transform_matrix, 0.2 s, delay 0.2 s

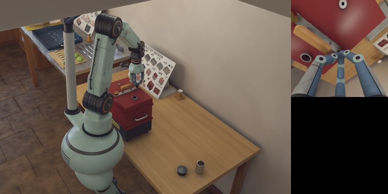R 328 159 313, 0 -1 -100, 99 17 -1, 0, tips 0 -5 146, 9 0 146, -1 6 146. Base. Camera -535 -1106 1301, 48 66 -58, 81 -58 2
matrix: -0.168 0.986 -0.004 0.328 0.986 0.168 -0.007 0.159 -0.006 -0.006 -1.000 0.313; gripper: 0.000; thumb: 0.000 -0.005 0.146; index: 0.009 0.000 0.146; middle: -0.001 0.006 0.146
base: 0.000 0.000 0.000

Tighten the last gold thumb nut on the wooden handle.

matrix: 0.680 0.734 -0.002 0.330 0.734 -0.680 -0.008 0.160 -0.008 0.004 -1.000 0.305; gripper: 0.002; thumb: 0.000 0.006 0.140; index: -0.007 -0.004 0.137; middle: 0.010 -0.006 0.137
